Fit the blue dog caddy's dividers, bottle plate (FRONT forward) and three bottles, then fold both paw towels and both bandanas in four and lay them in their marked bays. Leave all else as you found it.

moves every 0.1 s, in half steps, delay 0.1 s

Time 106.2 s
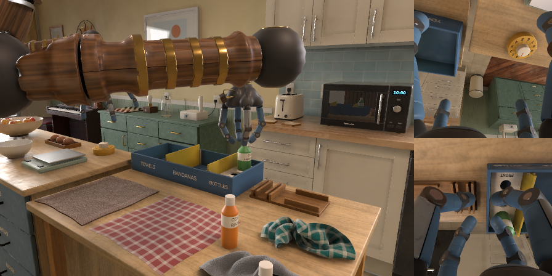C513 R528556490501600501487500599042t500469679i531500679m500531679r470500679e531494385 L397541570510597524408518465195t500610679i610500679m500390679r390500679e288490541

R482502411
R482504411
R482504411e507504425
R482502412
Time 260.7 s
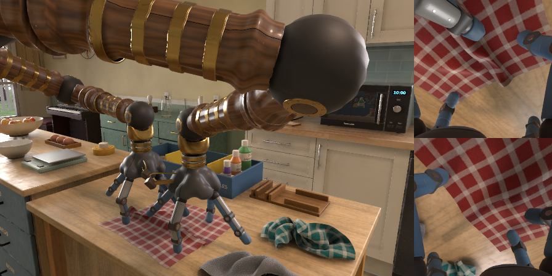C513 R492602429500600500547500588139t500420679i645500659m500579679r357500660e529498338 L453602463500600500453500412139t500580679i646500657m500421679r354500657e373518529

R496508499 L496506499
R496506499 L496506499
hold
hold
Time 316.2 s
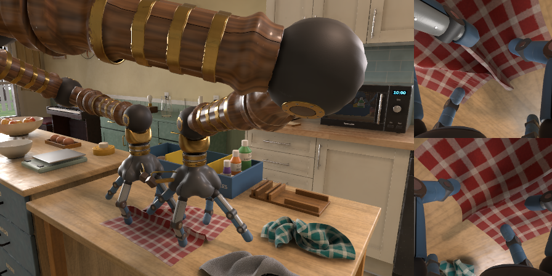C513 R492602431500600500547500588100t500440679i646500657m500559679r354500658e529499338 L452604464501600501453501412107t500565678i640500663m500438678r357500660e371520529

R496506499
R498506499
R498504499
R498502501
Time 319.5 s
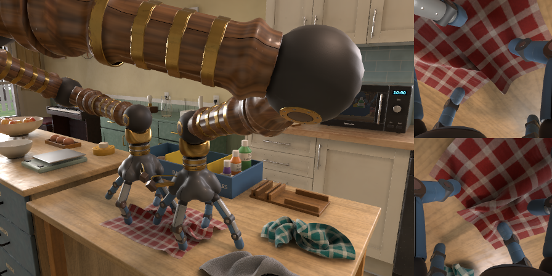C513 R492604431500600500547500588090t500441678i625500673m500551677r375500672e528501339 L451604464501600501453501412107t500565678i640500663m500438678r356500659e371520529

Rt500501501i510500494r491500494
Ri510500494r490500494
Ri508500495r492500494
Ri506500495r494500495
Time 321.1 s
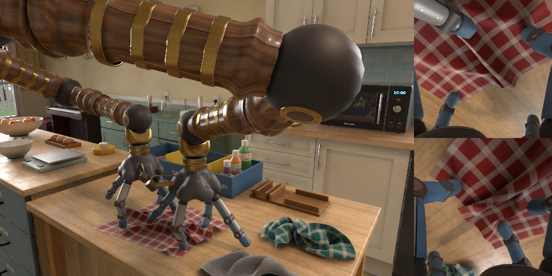C513 R492604431500600500547500588089t500442679i640500663m500551678r359500662e528500339 L451604463500600500453500412149t500586681i640500663m500418679r356500659e371520529

Lt500505501m500494501
Lt500507500m500494500
Lt500508500m500494500
Lt500507500m500494501
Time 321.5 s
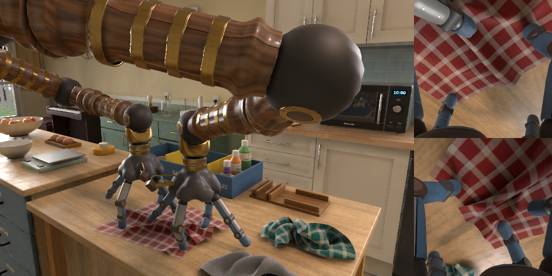C513 R492604431500600500547500588089t500442679i640500663m500551678r359500662e528500339 L451604464500600500453500412160t500592681i640500663m500413680r356500659e371520529

Lt500507500m500495501
Lt500507499m500495500
Rt500496500m500504501 Lt500507499m500494500
Rt500476500m500516502 Lt500507499
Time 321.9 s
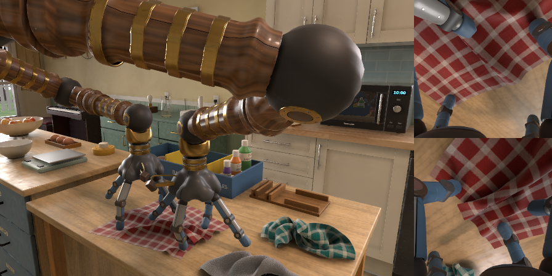C513 R492604431500600500547500588090t500442679i640500663m500551678r359500662e528500339 L451604464500600500453500412175t500602681i640500663m500406680r356500659e371520529

Rt500481501 Lt500506499m500495500
Rt500485501m500516502 Lt500506499m500495500
Rt500493501m500516501 Lt500506499m500495500
Rt500493502m500516501 Lt500503499m500495500
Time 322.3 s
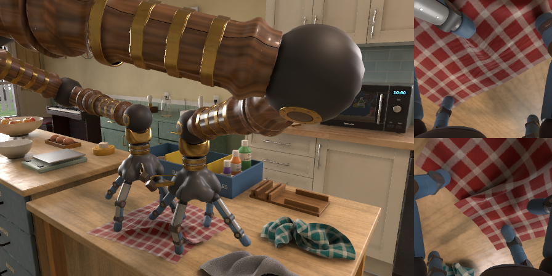C513 R492604431500600501547499588124t500422680i640500663m500565679r359500662e528500338 L451604463500600500453500412190t500610679i640500663m500400680r356500659e371520529

Rt500493501m500516500 Lm500495499
Rt500493501m500516499 Lt500499499m500495499
Rt500492501m500513500r497500497 Lt500499500m500495499
Rm500510500
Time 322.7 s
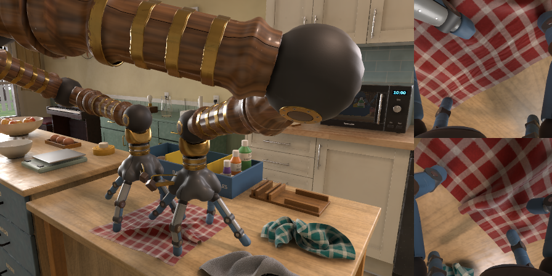C513 R492604431499600500547500588150t500414681i640500663m500583679r359500662e528500339 L451604463501600500453501412193t500610679i640500663m500397680r356500659e371520529

Rt500492500m500507500 Lm500495499
Rt500492499m500506500
Rt500492499m500506500 Lm500495499
Rt500493500
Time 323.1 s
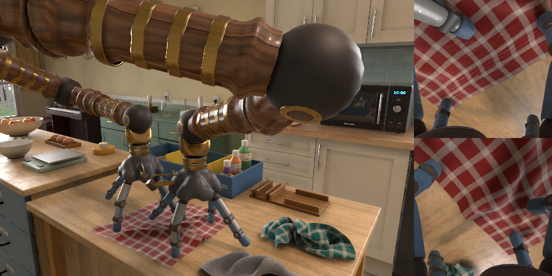C513 R492604431499600500547500588166t500405681i640500663m500590679r360500663e528500339 L451604463500600500453500412195t500610679i640500663m500393679r356500659e371520529

Rt500495500m500505501
Rt500495500m500504501
Rt500494499m500505500
Rt500494499m500506500
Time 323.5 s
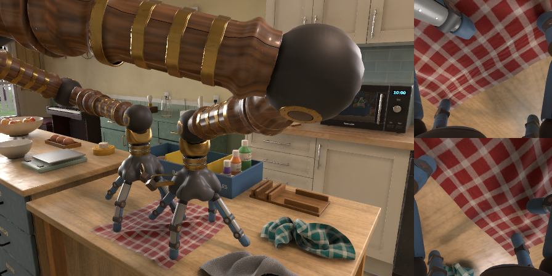C513 R492604431500600500547500588177t500398681i640500663m500595680r360500663e528500339 L451604463500600500453500412195t500610679i640500663m500391679r356500659e371520529

Rt500493499m500506500
Rt500494498m500506499
Rt500495498m500507499
Rm500507499
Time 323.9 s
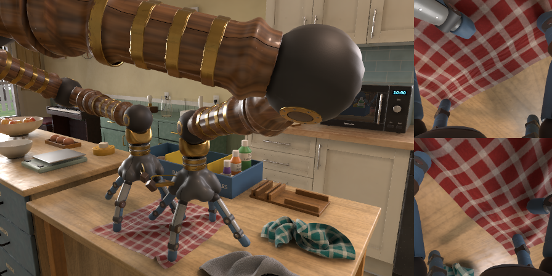C513 R492604431500600500547500588189t500391679i640500663m500600680r360500663e528500339 L451604463500600500453500412195t500610679i640500663m500391679r356500659e371520529

hold
Rm500505499
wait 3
R498500499t500501501
hold
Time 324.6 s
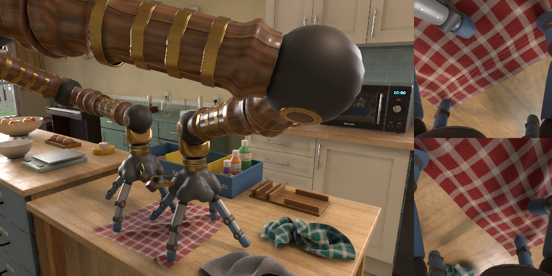C513 R492604431500600500547500588195t500390679i640500663m500606679r360500663e528501339 L451604463500600500453500412195t500610679i640500663m500391679r356500659e371520529

R501500496
R503500495
R505500495
R505500495
R505500495
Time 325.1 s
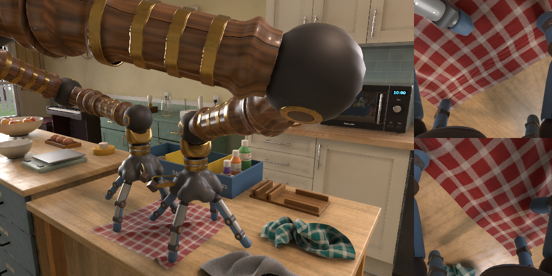C513 R493604430499600500547500588195t500390679i640500663m500606679r360500663e528500337 L451604463500600500453500412195t500610679i640500663m500391679r356500659e371520529

R506500493
R506500493
R503500495
R501500496
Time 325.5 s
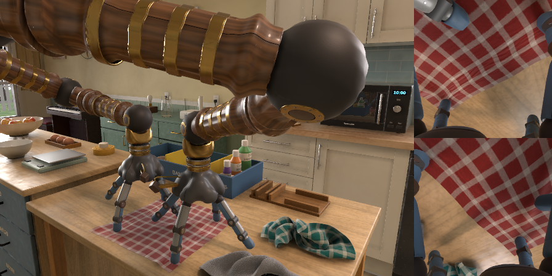C513 R495604429499600500547500588195t500390679i640500663m500607679r360500663e528500336 L451604463500600500453500412195t500610679i640500663m500391679r356500659e371520529

R501500498
hold
hold
hold
R498498499 L498498499
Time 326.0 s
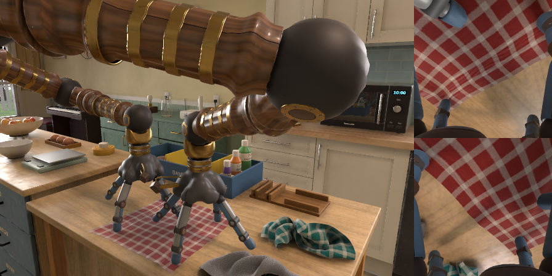C513 R495604428499600500547500588195t500390679i640500663m500607679r360500663e528499336 L451604463500600500453500412195t500610679i640500663m500391679r356500659e371520529

R498496499 L498496499
R498492499 L496494499
R496490501 L496490499
R496490501 L496490499
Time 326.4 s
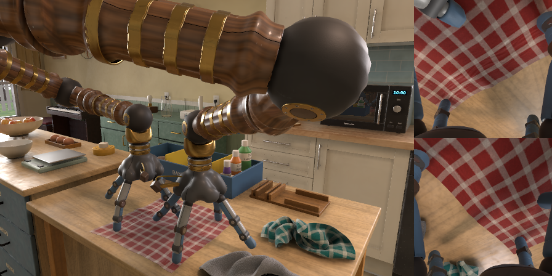C513 R495603428500600500547500588195t500391679i640500663m500607679r360500663e528499335 L451603463500600500453500412195t500610679i640500663m500391679r356500659e371519529

hold
R498496501
hold
hold
R497498503t500503500i506500494m500497500r494500494 L496496499t500497500i506500494m500503500r498500498
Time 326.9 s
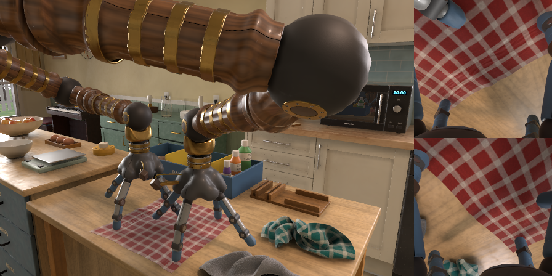C513 R495602429500600500547500588195t500391679i640500663m500607679r360500663e528498335 L451603463500600500453500412195t500610679i640500663m500391679r356500659e371519529

R496496507t500508500m500492500 Lt500491500m500509500
R497496510t500512500m500488500e506494518 L494496498t500488500m500512500e504494501
R497496510t500510500m500489500e506494518 Lt500489500m500511500e502494501
R498496508t500508500m500489500e503498513 L494498498t500493500m500511500
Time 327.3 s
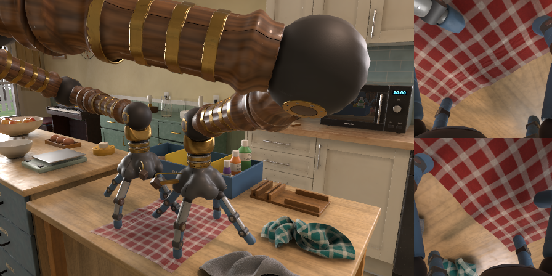C513 R495602430500600500547500588177t500401680i640500663m500597679r360500663e529497338 L451602463500600500453500412178t500599679i640500663m500401679r355500658e371518529

R498498506t500506499m500489500e501502511 L494498498t500495500m500511500
R499498504t500505499m500488500e500504508 Lt500495500m500511500
R497498503t500506500m500489500 L496498499t500494500m500511500
Rt500508500m500488500 Lt500493500m500512500
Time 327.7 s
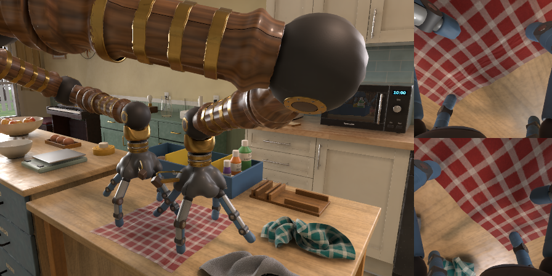C513 R495602432500600500547500588155t500409679i640500663m500583679r360500663e529498339 L450602463500600500453500412157t500591679i640500663m500414679r354500658e371518529

Rt500509500m500488500 Lt500492500m500512500
Rt500509500m500488500 Lt500492500m500512500
Rt500508500m500488500 Lt500492500m500512500
Rt500508500m500488500 Lt500492500m500512500
